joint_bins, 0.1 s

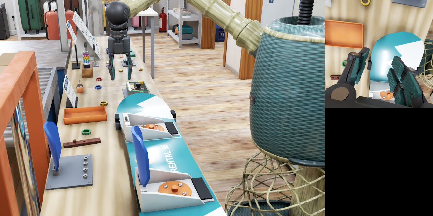R joints 127 34 63 105 119 80 -31, 698 -91 192, -1 0 -100, -100 -2 1, 52. Torso joints 453. Base. Camera 570 1203 600, -2 -92 -39, -100 2 0

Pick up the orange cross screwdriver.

130 130 123 123 129 129 145 117 128 128 128 128
